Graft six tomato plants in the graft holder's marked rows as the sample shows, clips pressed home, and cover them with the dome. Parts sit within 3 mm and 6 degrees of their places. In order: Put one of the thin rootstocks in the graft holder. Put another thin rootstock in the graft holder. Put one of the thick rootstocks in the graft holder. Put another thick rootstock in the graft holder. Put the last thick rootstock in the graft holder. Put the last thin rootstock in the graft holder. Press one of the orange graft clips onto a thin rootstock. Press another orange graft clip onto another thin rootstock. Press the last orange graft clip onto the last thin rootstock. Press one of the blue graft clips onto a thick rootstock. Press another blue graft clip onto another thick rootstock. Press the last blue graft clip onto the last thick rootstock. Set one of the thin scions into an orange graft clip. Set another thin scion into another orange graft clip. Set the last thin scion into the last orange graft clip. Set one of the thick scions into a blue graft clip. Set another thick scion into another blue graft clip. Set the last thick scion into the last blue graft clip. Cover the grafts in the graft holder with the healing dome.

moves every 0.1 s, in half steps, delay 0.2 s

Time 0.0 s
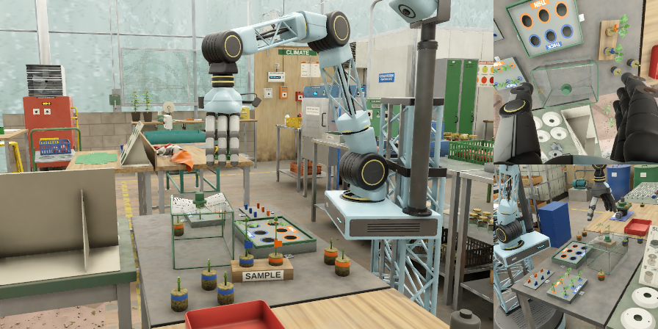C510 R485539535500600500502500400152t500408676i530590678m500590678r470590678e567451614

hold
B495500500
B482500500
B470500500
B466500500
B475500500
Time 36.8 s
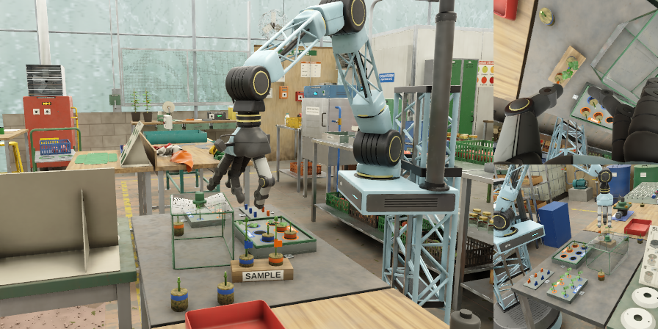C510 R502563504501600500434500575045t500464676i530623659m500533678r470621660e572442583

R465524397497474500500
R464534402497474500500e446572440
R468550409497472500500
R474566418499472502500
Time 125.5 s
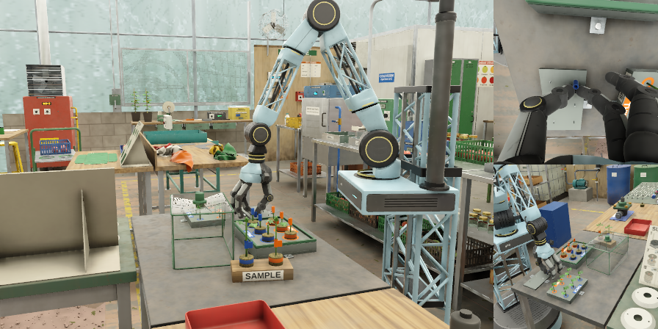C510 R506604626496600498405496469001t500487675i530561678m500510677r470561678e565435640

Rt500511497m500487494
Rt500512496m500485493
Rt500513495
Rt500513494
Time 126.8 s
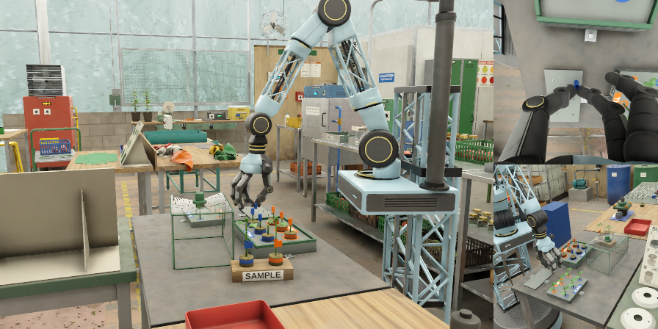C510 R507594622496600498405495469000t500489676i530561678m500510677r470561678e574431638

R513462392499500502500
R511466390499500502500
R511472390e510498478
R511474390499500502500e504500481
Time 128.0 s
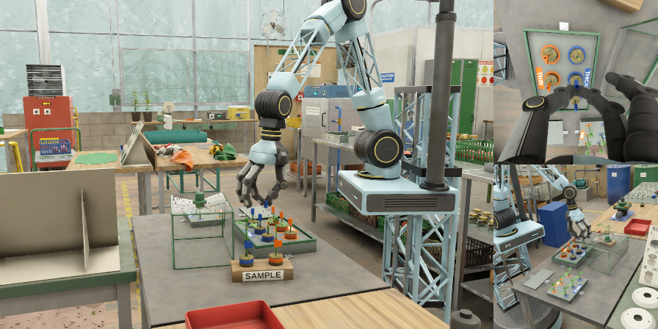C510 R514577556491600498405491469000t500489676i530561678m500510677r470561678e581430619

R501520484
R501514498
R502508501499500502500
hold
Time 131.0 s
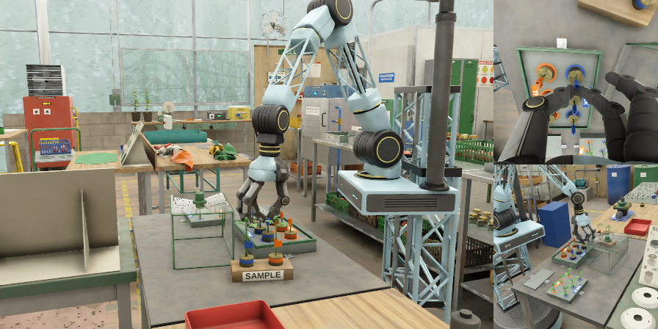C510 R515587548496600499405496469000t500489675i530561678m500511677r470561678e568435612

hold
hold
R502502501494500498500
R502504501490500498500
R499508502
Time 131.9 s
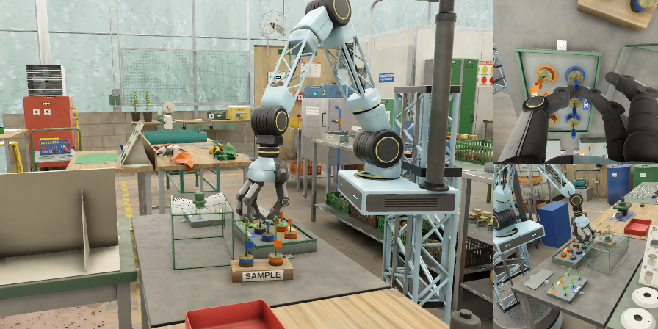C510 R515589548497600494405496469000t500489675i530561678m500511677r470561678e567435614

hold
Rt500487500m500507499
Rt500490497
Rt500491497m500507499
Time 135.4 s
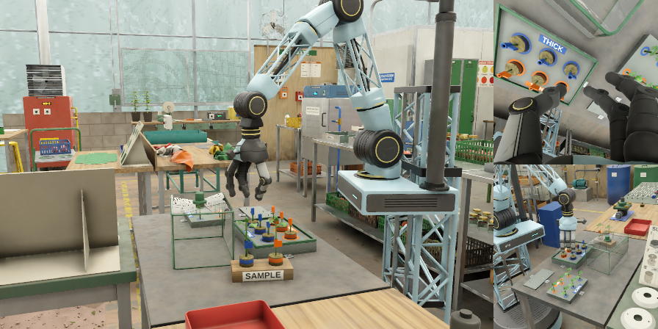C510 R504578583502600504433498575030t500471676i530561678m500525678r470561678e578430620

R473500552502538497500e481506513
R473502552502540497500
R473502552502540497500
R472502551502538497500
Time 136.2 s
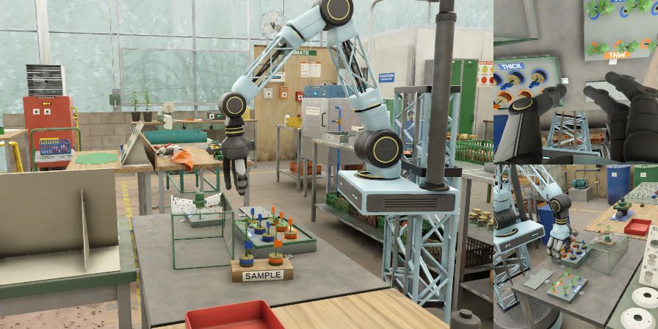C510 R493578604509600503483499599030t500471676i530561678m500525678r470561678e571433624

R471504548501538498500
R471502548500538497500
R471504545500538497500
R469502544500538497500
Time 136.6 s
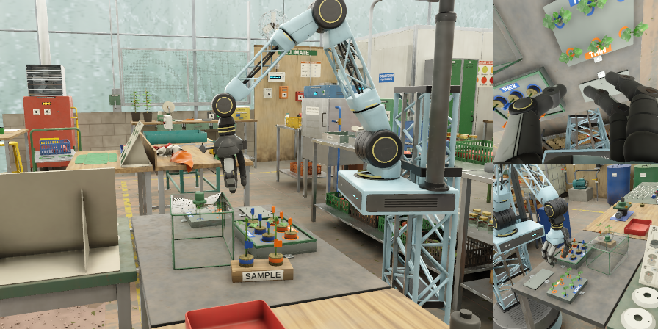C510 R487578615511599500511499599030t500471676i530561678m500525678r470561678e566434626

R470504543500538497500
R471504541498538499500
R473504542498538499500
R474504538498538499500
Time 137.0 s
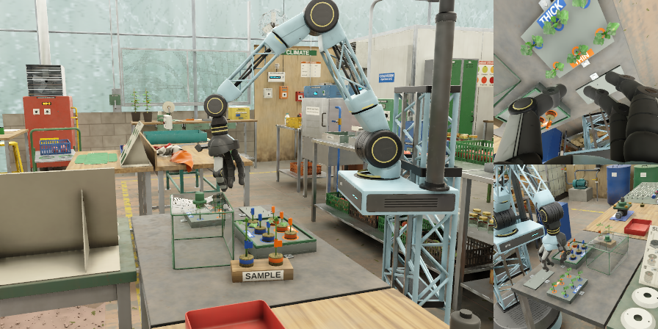C510 R481579623513599496537499593030t500471676i530561678m500525678r470561678e561437628

R472506537500538497500
R473506535498538499500
R477506533497538498500
R478504531497538498500
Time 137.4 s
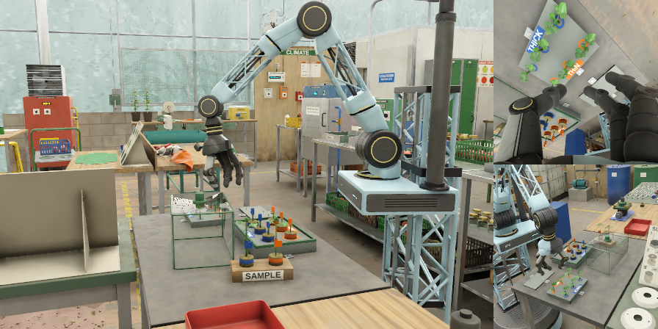C510 R475580631512599491561500579030t500471676i530561678m500525678r470561678e556439630

R478504528498538499500e486508517
R479506527497538500500e487508515
R479508527497538500500e486508512
R477510526497538500500
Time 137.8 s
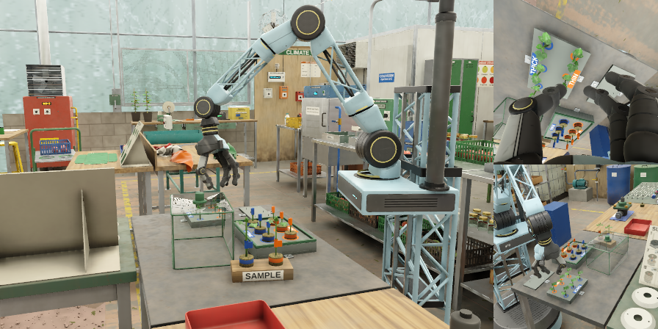C510 R470581637511598486580500560030t500471676i530561678m500525678r470561678e552442633

R478514524497536500500
R486518517497524500500
R493522510500512500500
R498516503
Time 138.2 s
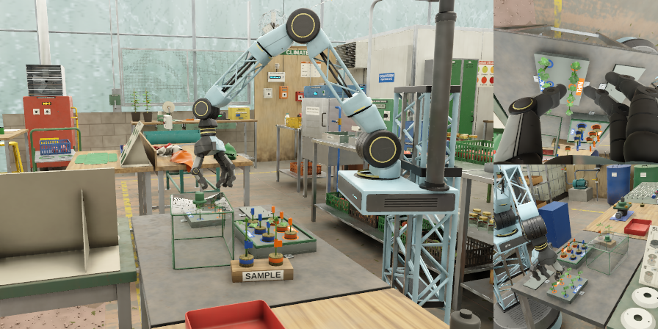C510 R466583642507598481593501536030t500471676i530561678m500525678r470561678e549444635

hold
hold
hold
hold
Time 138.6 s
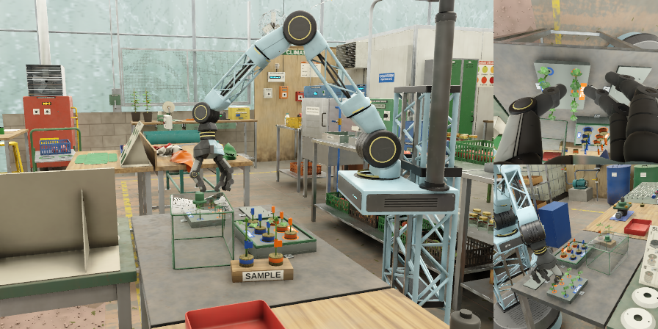C510 R465586644506598481595501531030t500471676i530561678m500525678r470561678e547445635

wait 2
R498508499i500557485m500499500r500557485
R498516499t500503499i500562481m500495498r500562481
R497532500t500501500i500548478m500500499r500548478
R499542502m500499500
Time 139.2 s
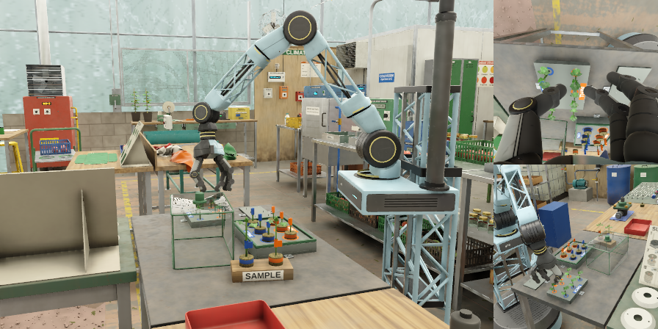C510 R465587644506598481595501532030t500471676i530576679m500525678r470576679e547445635

R500546500t500503499i500503497m500496499r500503497
R501540498i500496503m500494498r500496503
R500530500t500501501i500504497m500503501r500503497
R500520500i500505496r500505496
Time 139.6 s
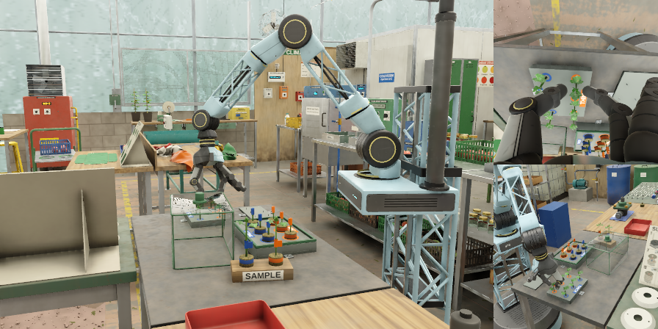C510 R464594644506598481595500532026t500472675i530622659m500522677r470622659e543448636

R500510500t500499501i500508493r500509492
Ri500504497r500505496
R500500500
hold
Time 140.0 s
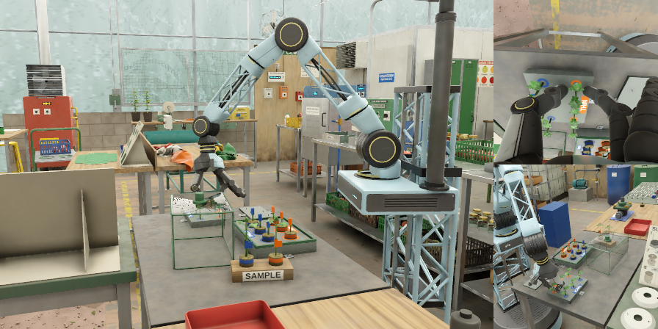C510 R465599644506598481595501532027t500473676i530623658m500524678r470623659e540450636

hold
R502502501t500504500m500496500
R502504501t500505500m500495500
R500506500t500505500m500495500
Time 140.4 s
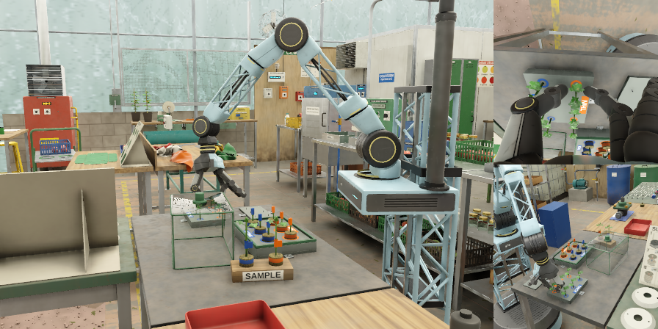C510 R465599644506598481595501532028t500473676i530624658m500524678r470623659e540450636

R500506500t500505500m500495500
R500504500t500505500m500495500
R500504500t500505500m500495500
R500502500t500505500m500495500
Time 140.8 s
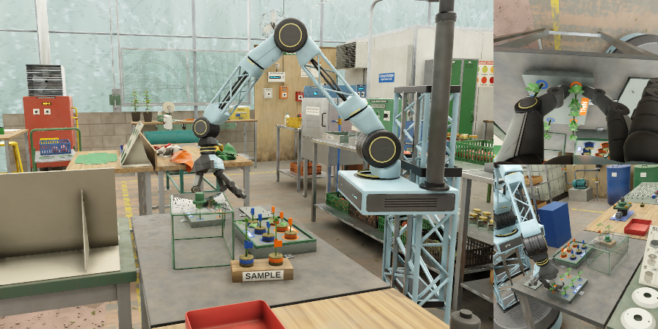C510 R465600644506598481595501532016t500479676i530624658m500518678r470623659e540451636

Rt500505500m500495500
Rt500505500m500495500
Rt500505500m500494500
Rt500505500m500495500
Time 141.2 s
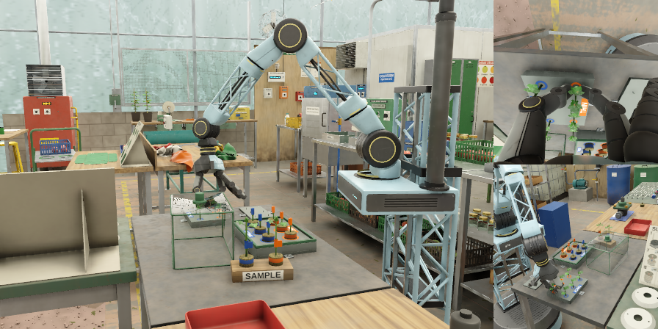C510 R465601644506598481595501532004t500485676i530624658m500512678r470623659e539451636

Rt500501499m500497498
Rt500503498i500498501m500493496r500499500
R500498500t500504498i500494505m500492496r500495504
R500486500t500505498i500492506m500492497r500493506
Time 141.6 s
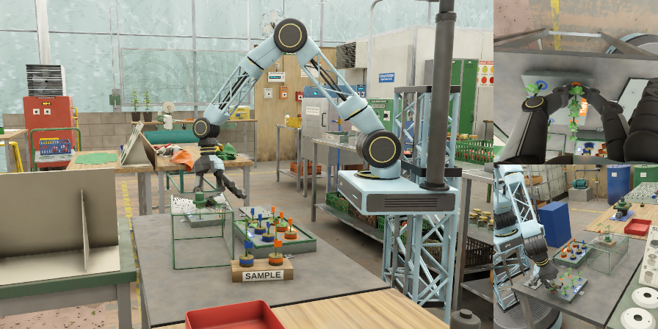C510 R465601644506598481595501532000t500487676i530624658m500510679r470623659e539451636

R500470500i500495504r500495504
R500450500i500497502r500497502
R502436497
R513422482
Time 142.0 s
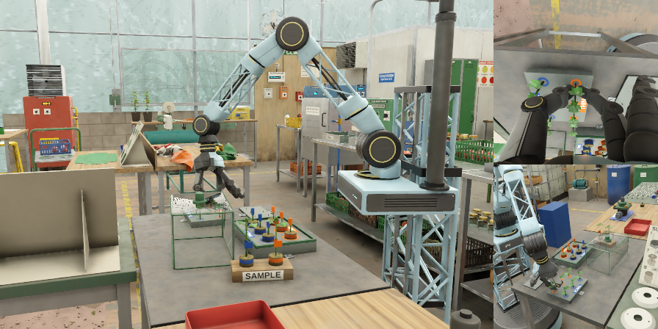C510 R465597644506598481595501532000t500487676i530611668m500509678r470614666e541450636

R525416464500500497500i500502498r500496502
R541426441501500496500r500495503
R553444427501500496500r500494503
R561462416501500496500r500494503
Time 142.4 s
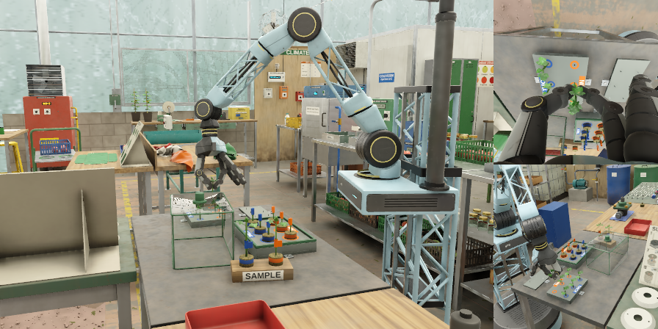C510 R468581639506598481595500531000t500487676i530607671m500509678r470609669e551443633

R565470411r500494503
R566480409501500496500r500495503
R566486409
R564488408
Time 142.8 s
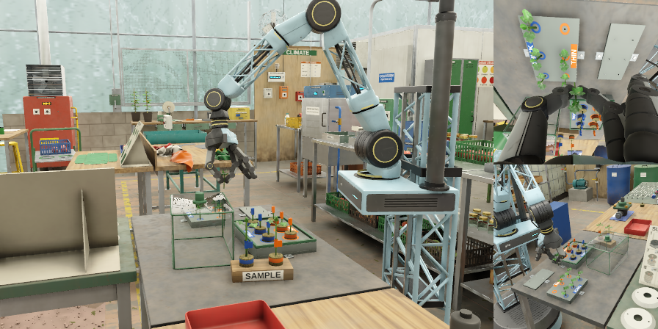C510 R481573622508598482595498531000t500487676i530605672m500509678r470602672e564435627

R567490408500498497500
R567490408
R566494409500500497500
R566494409500500497500
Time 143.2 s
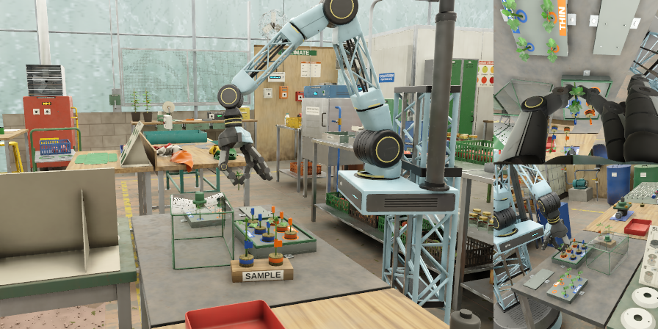C510 R495571603509598483595497531000t500487676i530605672m500509678r470600674e576431623

R566494409501500496500
R567494408
R564498413
R548498436
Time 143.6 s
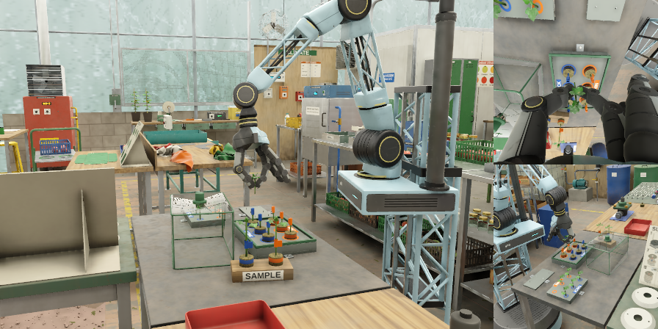C510 R508570585511598483595495531000t500487676i530605672m500509678r470600674e585428620

R529498462500500497500e513498485
R516498477e512500479
R515500479e513500478
R516500477e513500478
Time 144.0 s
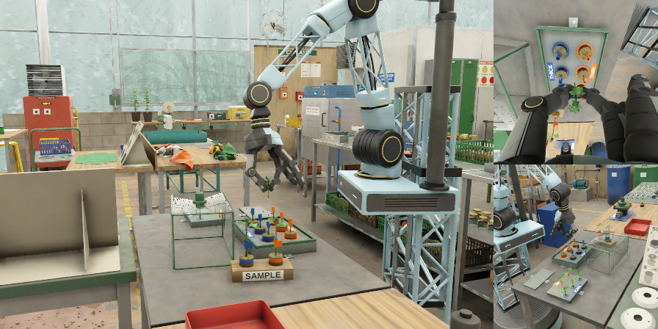C510 R517570573512598484595494531000t500487676i530605672m500509678r470600674e590427618

R515500479e515500479
R516500477e516500477
R518500478e516502477
R519498477e516502477
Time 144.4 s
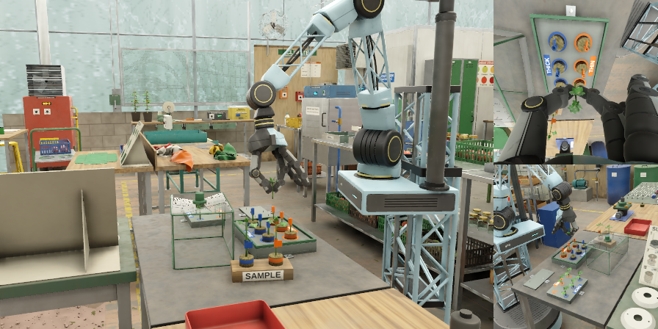C510 R520570568512598483595494531000t500487676i530605672m500509678r470600674e593427613

R517500475501500498500e516502474
R518500474e514502473
R518502474e516502474
R518500474e518502474
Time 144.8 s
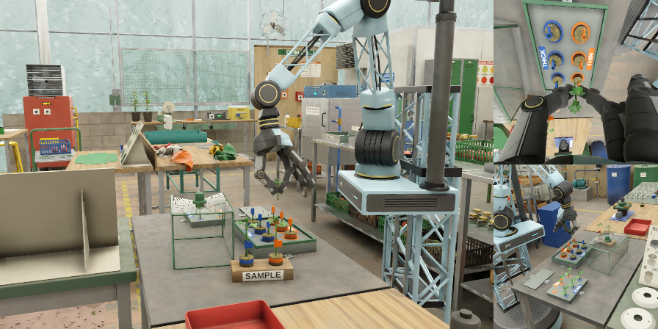C510 R524570563513598484595493531000t500487676i530605672m500509678r470600674e596427608

R518500474e518504474
R521502471500500497500e520504472
R527506465e521508463
R529512462e521510456
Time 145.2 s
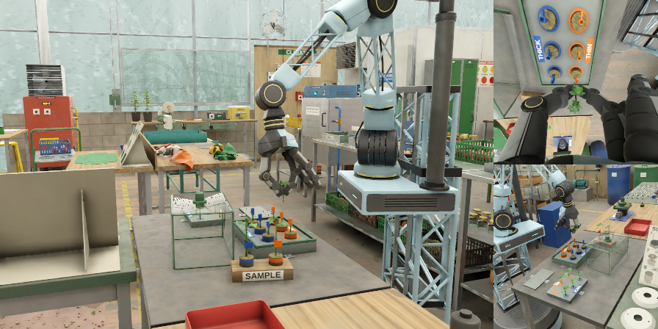C510 R528570558513598484595492531000t500487676i530605672m500509678r470600674e600428603

R521516473501500498500e514508459
R509516491e505508469
R499510502
R499506502
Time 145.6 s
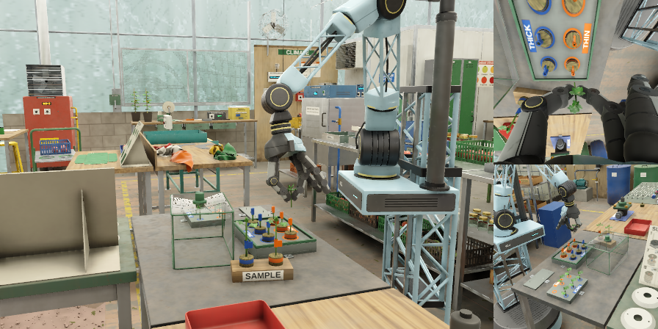C510 R532572552515598484595491531000t500487676i530605672m500509678r470600674e604429595

R500502500
hold
hold
hold
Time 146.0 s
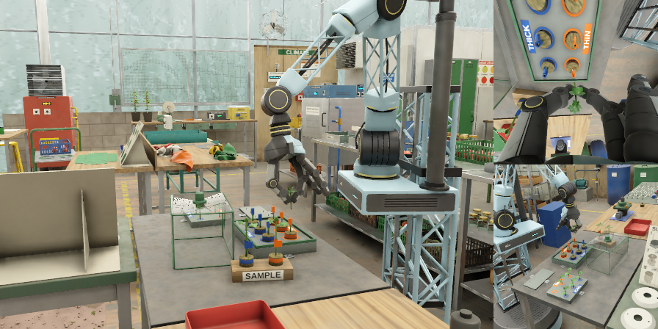C510 R532574552515598484595491531000t500487676i530605672m500509678r470600674e604430593

hold
R500512503
R501524506
R500530503
R499524502
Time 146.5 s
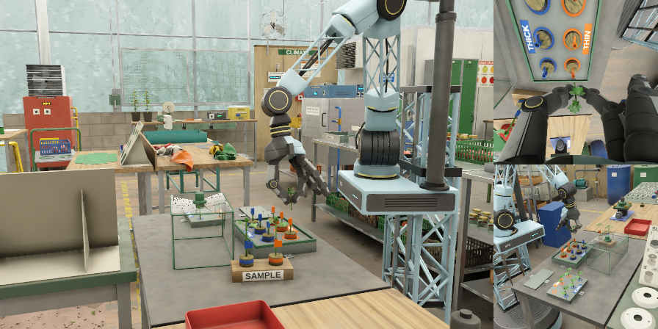C510 R532575552515598484595491531000t500487676i530605672m500509678r470600674e603430592

R499520502499500502500
R500516500
R500512500
R500510500
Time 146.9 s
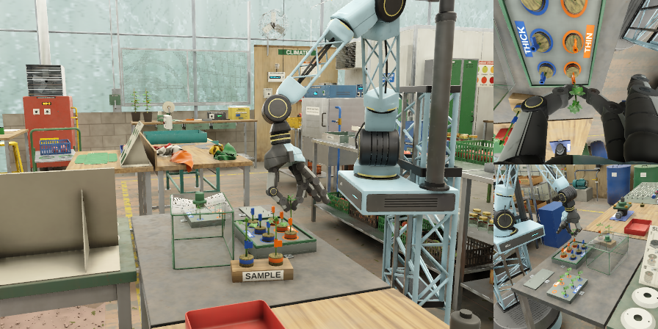C510 R532580552515598484595491531000t500487676i530605672m500509678r470600674e601432588

R502508501
R502504501
Rt500504499i500507495m500496499r500502499
R499502502i500508494r500505497
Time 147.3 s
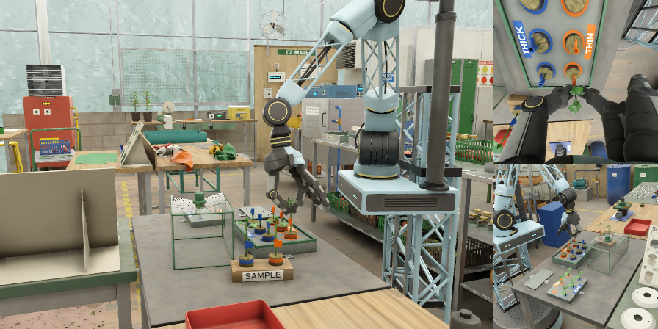C510 R532582552514598484595491531000t500487676i530605672m500509678r470600674e600433587

Rt500503499i500509494m500495498r500506497
Rr500505497
hold
hold
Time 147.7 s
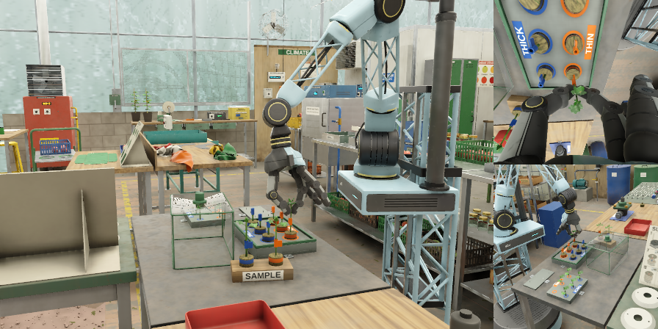C510 R532582552514598484595491531000t500488676i530610669m500510679r470605671e600433587

Rt500501499i500500499m500497499
R500502500t500501500i500498502m500500501r500499501
Rt500499500m500501500
R500502500
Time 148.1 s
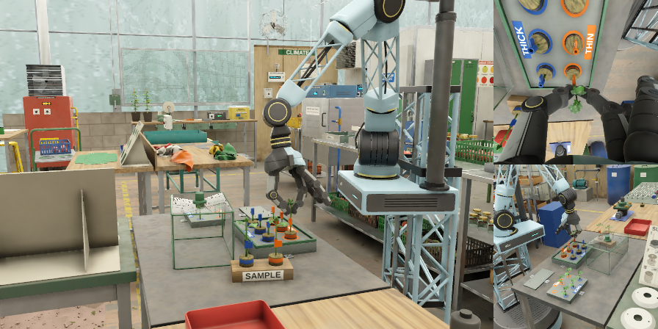C510 R532582552514598484595491531000t500487676i530612667m500510679r470606670e600433587

Rt500499500i500498501m500501499
Rt500498500i500499501m500501500
Rt500495500m500505500r500501499
R500498500t500492500i500507495m500508500r500510493
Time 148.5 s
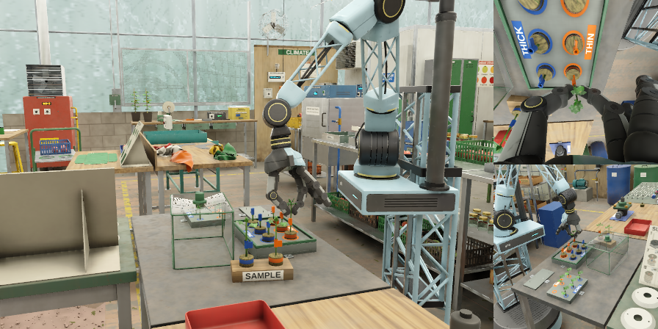C510 R532583552514598484595491531002t500486676i530611668m500512679r470605671e600433586

R500484500t500490500i500509493m500510500r500514490
R500466500t500491500i500507495m500509500r500514490
R502444501i500506495r500510492
R498432503i500506495r500506495
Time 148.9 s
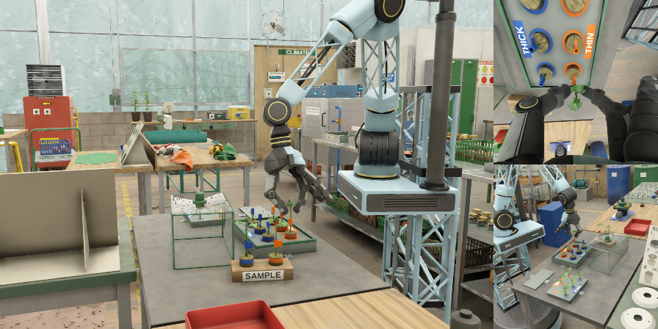C510 R532581552514598484595491531019t500478676i530618663m500520679r470616664e600432587

R487438515
R473454532
R453474557500500503500i500502498r500501499
R437486576
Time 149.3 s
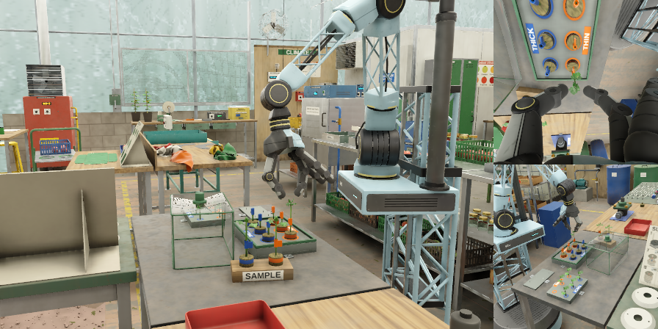C510 R531569554514598483595492531027t500474676i530623659m500524679r470624658e604428598

R429498587499500504500
R428504589i500503497e466512479
R429510587
R430512585500500503500
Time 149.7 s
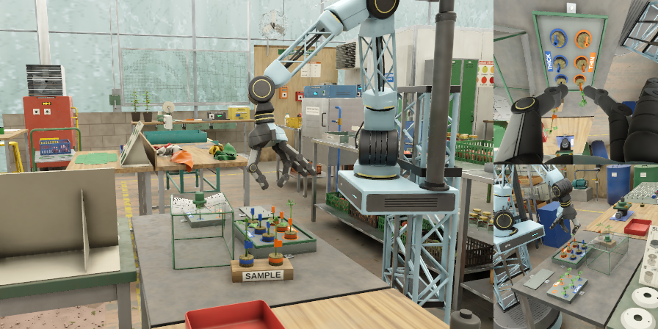C510 R518566569512598483595494531027t500474676i530622659m500524679r470624657e601428600

R428516586
R429516587499500504500
R429518587
R430520585
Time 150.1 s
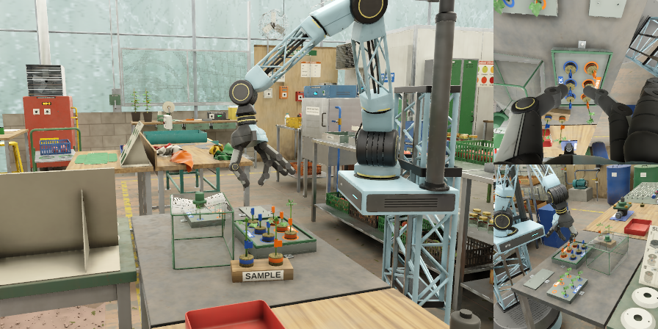C510 R504569587511598482595495531027t500474676i530623659m500524679r470624657e590432595

R432522587500500503500
R430526585499500504500
R432528587
R431530584499500504500
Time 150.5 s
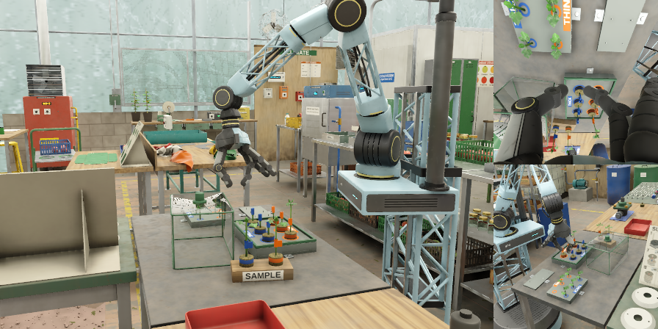C510 R489573604510598482595497532027t500474676i530623659m500524679r470624657e575438592

R434536581499500504500
R439544577499500504500e418544509
R455556557499502504500
R473564532
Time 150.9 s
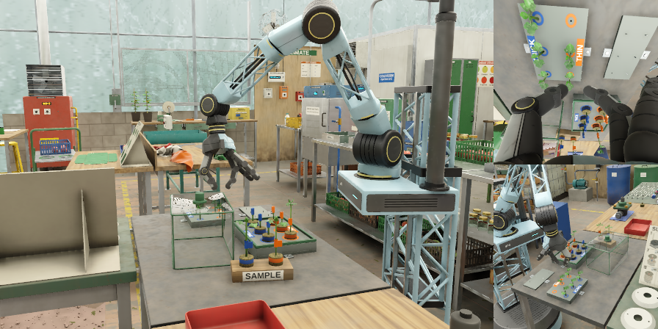C510 R475580621508598481595499532027t500474676i530623659m500524679r470624657e558445593

R488566514
R497564505
R502552501
R503534500
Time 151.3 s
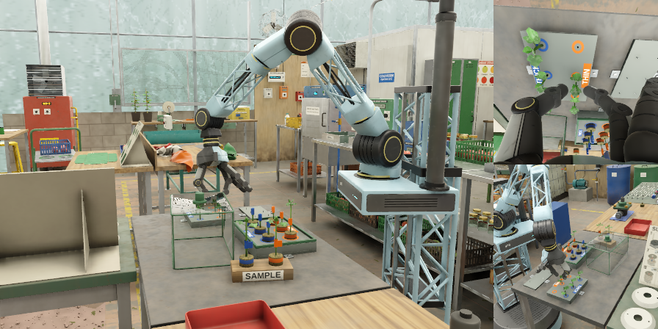C510 R470593628506598480595500531027t500474676i530623659m500524679r470624657e545454594

R501518498
hold
R500500500
hold
